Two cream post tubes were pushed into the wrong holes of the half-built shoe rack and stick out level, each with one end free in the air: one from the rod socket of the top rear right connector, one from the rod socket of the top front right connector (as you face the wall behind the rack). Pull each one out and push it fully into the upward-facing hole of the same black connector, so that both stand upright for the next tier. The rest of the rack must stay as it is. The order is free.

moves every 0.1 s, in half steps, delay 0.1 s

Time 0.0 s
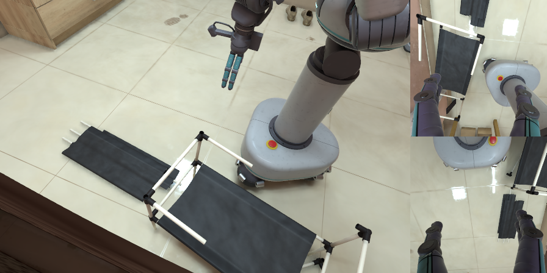C555 R543587415500600500463500407083t500450596i508549597m492549597e575511446 L524583352500600500537500593083t500550596i508451597m492451597e558501373

hold
R500504500 L500504500
R500516500e500516500 L500516500e500516500
R500524500e502526500 L500524500e502526500
R500518500e502522500 L500518500e504522502
R500506500
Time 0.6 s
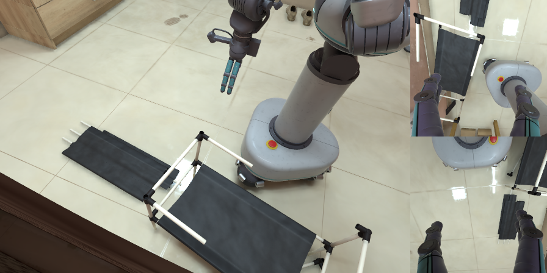C555 R543590415500600500463500407083t500450596i508549597m492549597e575514446 L524587352500600500537500593083t500550596i508451597m492451597e558504373

hold
hold
hold
L491520485498502502500t500499500i500501500m500501500
L480540467494502506500t500496500i500504500m500504500
L470556454492504508500t500492500i500508500m500508500
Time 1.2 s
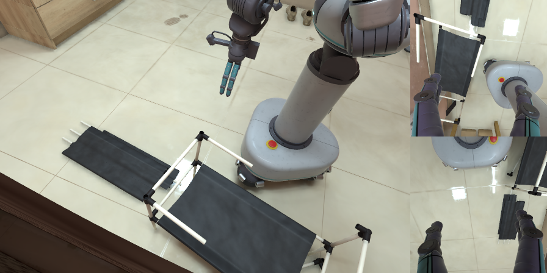C555 R543591415500600500463500407083t500450596i508549597m492549597e575515446 L523590349499600499537502593083t500549596i508451597m492451597e554507370

L463566446489506509500t500490500i500510500m500510500
L461570442487504511500t500489500i500511500m500511500
L461572442487504513500t500491500i500511500m500511500
L459572442487506513500t500493500i500511500m500511500
L459570442485506511500t500495500i500511500m500511500
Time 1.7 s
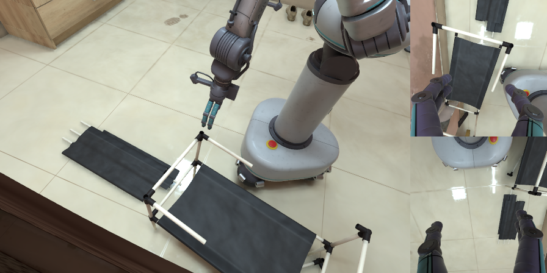C555 R543591415500600500463500407083t500450596i508549597m492549597e575515446 L512609334488599488541515590059t500536596i508466597m492466597e537520354

L461570442485506513500t500495500i500511500m500511500
L461572444485508515500t500494500i500511500m500511500
L459572444485508515500t500493500i500505500m500505500
L459572446483508515500t500492500i500505500m500505500
L459572446481508517500t500492500
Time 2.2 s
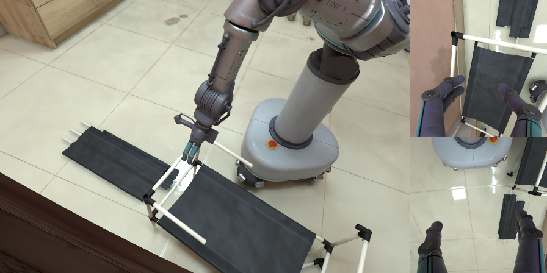C555 R543591415500600500463500407083t500450596i508549597m492549597e575515446 L502627319476594477543532584039t500529596i508479597m492479597e530536342

L459572446479508519500t500497499i500505499m500505499
L461570448479510521500t500485495i500513496m500513496
L463564452477510523500t500497500i500500499m500500499
L472548464479508519500i500497501m500497501
L481534479485506513500t500504502
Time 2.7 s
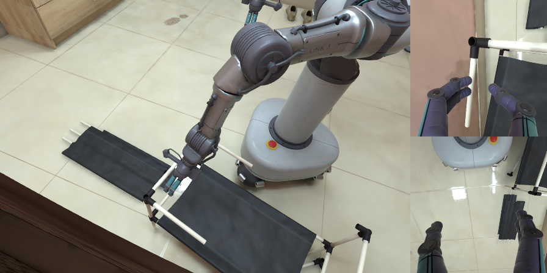C555 R543591415500600500463500407083t500450596i508549597m492549597e575515446 L490646305457582462542555572017t500516594i508488595m492488595e530562334

L487522485492504508500
L490516491496502504500
hold
hold
L500500500
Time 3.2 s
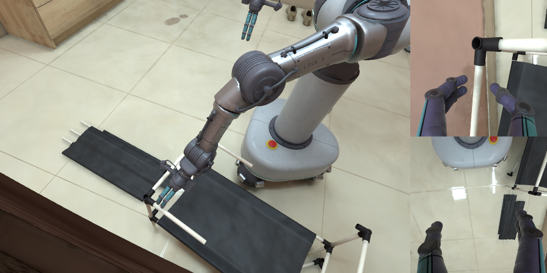C555 R543591415500600500463500407083t500450596i508549597m492549597e575515446 L487652301450575457540564566027t500519596i508482597m492482597e533573335

hold
hold
L494508494t500498500i500502500m500502500
L489516483t500495499i500505499m500505499
L489518475498498500500t500484494i500513496m500513496
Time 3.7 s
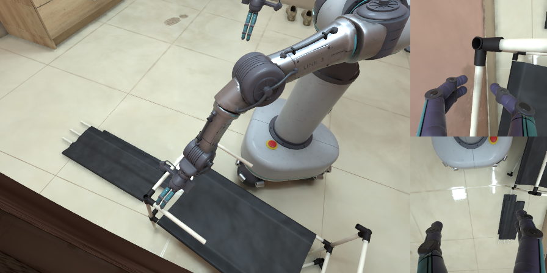C555 R543591415500600500463500407083t500450596i508549597m492549597e575515446 L486653300451576457540564566026t500519596i508482597m492482597e533575335

L487516487500500502500t500498500i500502500m500502500
L488512505t500492497i500507498m500507498
L494506506502502500500t500507503i500496502m500496502
L498502502t500505502
Lm500495501
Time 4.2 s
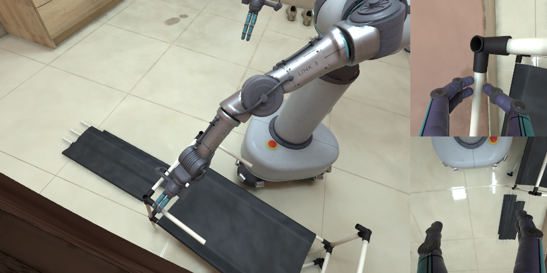C555 R543591415500600500463500407083t500450596i508549597m492549597e575515446 L483657298450576458540564566010t500510594i508489596m492489596e539586337

Lm500498500
Lt500498500i500502500m500502500
Lt500495500i500506500m500505500
Lt500494500
Lt500495500i500506500m500505500
Lt500495500i500506500m500505500
